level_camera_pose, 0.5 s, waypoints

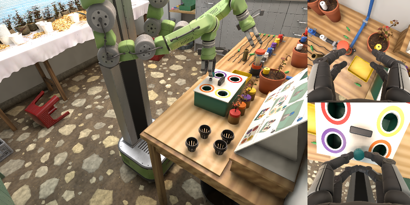R 235 541 875, 7 100 -4, -44 -1 -90, 19, tips 18 -17 145, 18 18 145, -18 3 140, -18 -6 141. L 517 454 1024, 53 84 -13, -23 -1 -97, 61, tips 19 39 147, 18 -39 147, -18 -39 147, -18 39 147. Base. Camera 707, -7 63 77, 99 11 0
R559635469507600496456499410019t500500500i500500500m500500500r500500500 L629614506553584487477499403061t500500500i500500500m500500500r500500500 B500500500

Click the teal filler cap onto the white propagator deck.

R558637471506600497459499409005t500536477i500449462m500467473r500535471 Lt500499500r500501500
